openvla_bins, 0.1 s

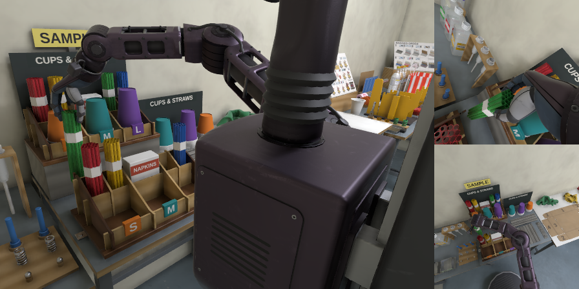R -358 -67 677, -5 92 39, -96 -16 23, 33, tips 13 14 104, 20 61 105, 5 60 105, -8 34 50, -18 33 45. Base. Camera 452, 5 -92 -39

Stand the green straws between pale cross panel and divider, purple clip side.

142 115 130 128 128 128 59 128 129 128 128 128 128 128 128 128 128 128 128 128 128 128 128 128 128
